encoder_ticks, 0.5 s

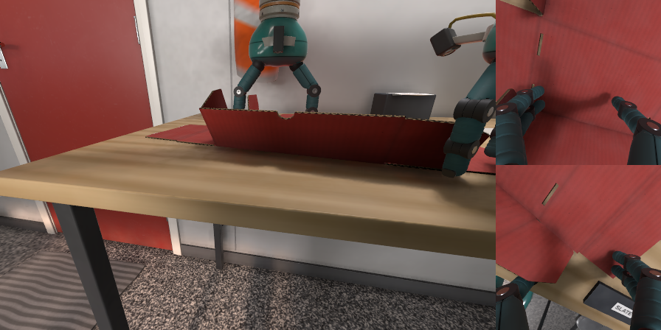R joints 106 83 -64 129 -84 89 -50, 425 -217 28, 1 0 -100, 52 -86 0, 100, tips 0 -59 146, 12 58 146, -12 58 146. L joints 120 40 -70 83 -89 95 -20, 556 9 40, 1 -1 -100, 1 -100 1, 100, tips 0 59 146, 12 -58 147, -12 -58 147. Torso joints 294. Base. Camera 178 11 96, 93 11 -35, 12 -99 0
3251,2993,1317,3514,1093,3056,1484,100,0,-59,146,12,58,146,-12,58,146,3414,2500,1250,2992,1033,3125,1826,100,0,59,146,12,-58,147,-12,-58,147,294,0,0,2048

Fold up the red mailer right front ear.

3254,2994,1304,3515,1086,3047,1486,100,0,-59,145,12,59,146,-12,58,146,3413,2500,1249,2993,1032,3124,1826,100,0,60,145,12,-57,146,-12,-58,147,294,0,0,2048
